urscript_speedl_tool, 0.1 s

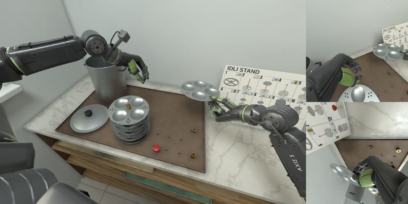R 252 364 407, -48 -6 87, -3 100 4, 0, tips 16 41 124, 24 52 125, 7 51 125, -10 43 55, -22 42 50. L -40 300 468, 46 87 -19, -39 0 -92, 12, tips 15 -33 125, 24 -60 125, 6 -60 125, -10 -40 66, -22 -39 59. Base. Camera 1440, 0 68 73, 100 0 0

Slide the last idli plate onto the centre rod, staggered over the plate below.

speedl(in_tool([-0.014, -0.065, -0.090, 0.00, 0.00, 0.00]), a=5) # right
rq_move(255) # right
set_thumb([0.000, 0.000, 0.000]) # right
set_index([0.010, 0.014, 0.009]) # right
set_middle([0.000, 0.000, 0.000]) # right
set_ring([0.000, 0.000, 0.000]) # right
set_little([0.000, 0.000, 0.000]) # right
speedl(in_tool([0.000, 0.000, 0.000, 0.00, 0.00, 0.00]), a=5) # left
rq_move(221) # left
set_thumb([0.000, 0.000, 0.000]) # left
set_index([0.000, 0.000, 0.000]) # left
set_middle([0.000, 0.000, 0.000]) # left
set_ring([0.000, 0.000, 0.000]) # left
set_little([0.000, 0.000, 0.000]) # left
set_base([0.000, 0.000, 0.00])
